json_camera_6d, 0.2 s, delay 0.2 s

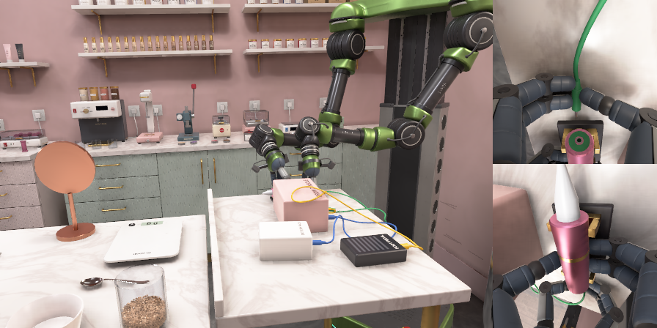R 134 103 1156, 30 95 -9, -17 15 97, 23, tips 0 -21 129, 12 19 129, -12 19 129. L 220 117 1184, 3 96 28, 4 28 -96, 4, tips 0 13 127, 12 -8 130, -12 -8 130. Base. Camera 401, -3 -97 -24
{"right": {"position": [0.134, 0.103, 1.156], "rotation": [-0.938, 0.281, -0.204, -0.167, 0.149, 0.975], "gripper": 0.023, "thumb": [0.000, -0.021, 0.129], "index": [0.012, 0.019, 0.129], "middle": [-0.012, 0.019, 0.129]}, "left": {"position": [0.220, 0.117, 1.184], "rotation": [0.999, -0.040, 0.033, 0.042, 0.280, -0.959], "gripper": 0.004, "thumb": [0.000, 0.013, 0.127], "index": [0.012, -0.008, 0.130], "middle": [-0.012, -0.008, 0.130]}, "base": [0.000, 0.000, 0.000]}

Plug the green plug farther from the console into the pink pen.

{"right": {"position": [0.134, 0.102, 1.156], "rotation": [-0.938, 0.281, -0.204, -0.167, 0.149, 0.975], "gripper": 0.008, "thumb": [0.000, -0.003, 0.118], "index": [0.012, 0.004, 0.121], "middle": [-0.012, 0.004, 0.122]}, "left": {"position": [0.221, 0.113, 1.185], "rotation": [0.999, -0.042, 0.031, 0.042, 0.284, -0.958], "gripper": 0.000, "thumb": [0.000, 0.010, 0.127], "index": [0.012, -0.003, 0.128], "middle": [-0.012, -0.005, 0.128]}, "base": [0.000, 0.000, 0.000]}
